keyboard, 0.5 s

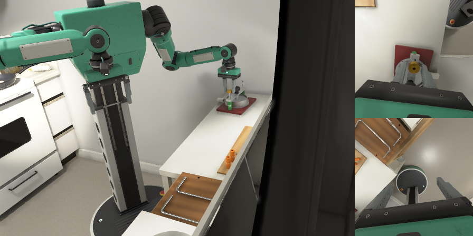R -250 354 878, 0 100 0, -88 0 -48, 110. L 218 592 1513, 0 100 0, -81 0 59, 36. Base. Camera 724, -5 43 90, 99 11 0

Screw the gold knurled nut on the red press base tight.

L> q61
